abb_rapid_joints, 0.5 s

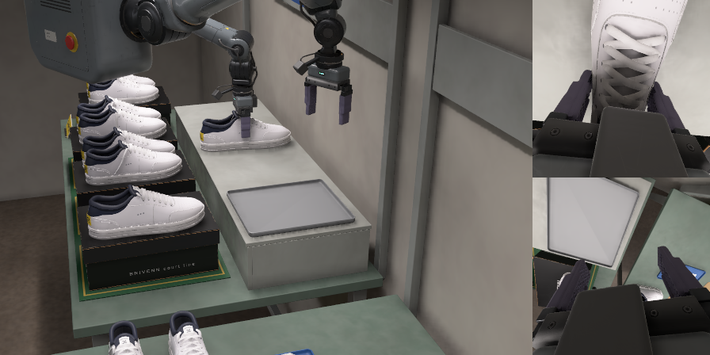R joints 1 116 -14 122 -66 16 122, 331 -489 434, 0 0 -100, 0 -100 0, 94. L joints 81 0 -118 52 -62 9 114, 561 42 194, 0 0 -100, -55 -83 0, 75. Torso joints 689. Base. Camera -949 -1500 1004, 66 63 -42, 69 -73 0
T_ROB_R: MoveAbsJ [1.1,116.3,-13.5,121.6,-65.7,16.1,121.7], vmax, fine, tool0;
T_ROB_R: g_MoveTo 94.0;
T_ROB_L: MoveAbsJ [80.6,-0.3,-118.2,52.2,-61.6,8.8,113.7], vmax, fine, tool0;
T_ROB_L: g_MoveTo 74.6;
Set_torso [688.6];
Set_base [0.0,0.0,0.0];

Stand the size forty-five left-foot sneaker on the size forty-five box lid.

T_ROB_R: MoveAbsJ [1.3,116.4,-13.5,121.6,-65.8,16.3,121.7], vmax, fine, tool0;
T_ROB_L: MoveAbsJ [92.0,4.7,-114.8,65.6,-68.1,11.6,119.4], vmax, fine, tool0;
T_ROB_L: g_MoveTo 63.0;
Set_torso [687.0];
